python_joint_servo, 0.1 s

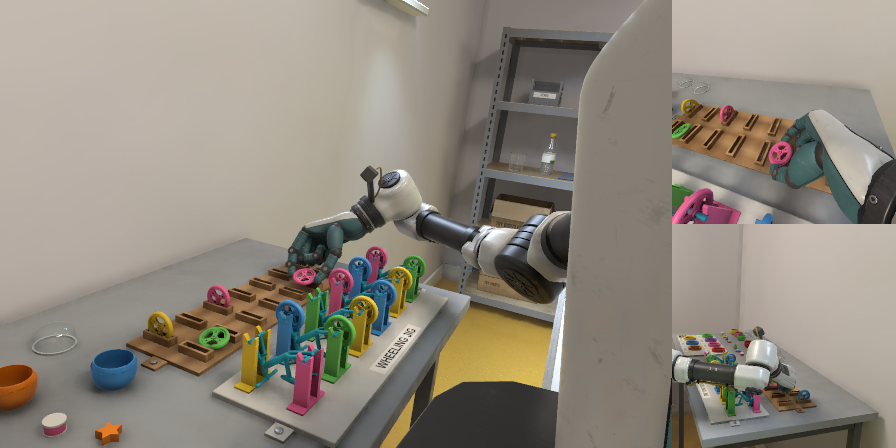R joints 34 50 52 -87 76 156, 538 -419 36, -7 64 -77, 100 7 -3, 23, tips 15 21 124, 15 73 125, 6 44 64, -10 42 56, -22 41 51. Torso joints 234. Base. Camera 87 286 359, 48 -84 -26, -85 -51 10
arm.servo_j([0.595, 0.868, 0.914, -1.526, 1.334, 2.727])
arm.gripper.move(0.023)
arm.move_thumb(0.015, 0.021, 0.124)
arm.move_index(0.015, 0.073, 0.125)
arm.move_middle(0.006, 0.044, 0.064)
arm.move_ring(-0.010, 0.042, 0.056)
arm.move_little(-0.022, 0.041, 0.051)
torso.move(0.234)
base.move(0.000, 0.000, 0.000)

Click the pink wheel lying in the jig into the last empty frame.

arm.servo_j([0.605, 0.888, 0.999, -1.623, 1.312, 2.775])
arm.gripper.move(0.008)
arm.move_thumb(0.016, 0.027, 0.123)
arm.move_index(0.015, 0.068, 0.124)
arm.move_middle(0.006, 0.044, 0.066)
arm.move_ring(-0.010, 0.042, 0.059)
arm.move_little(-0.022, 0.041, 0.053)
